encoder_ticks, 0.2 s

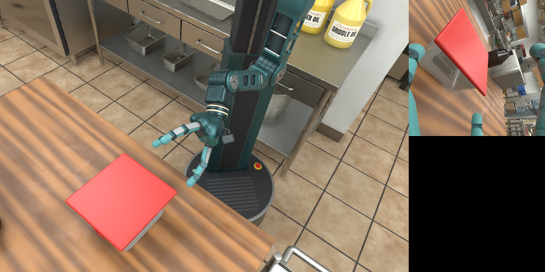R joints 52 -1 116 31 -65 39, 418 -371 153, 52 -82 -24, -63 -56 54, 148, tips 0 -84 152, 73 42 152, -73 42 152. Torso joints 811. Camera 859 -410 752, -63 16 -76, 14 99 10
2639,2038,3364,2399,1306,2489,148,0,-84,152,73,42,152,-73,42,152,811

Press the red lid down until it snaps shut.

2643,2092,3463,2375,1094,2617,148,0,-84,152,73,43,152,-73,42,152,811
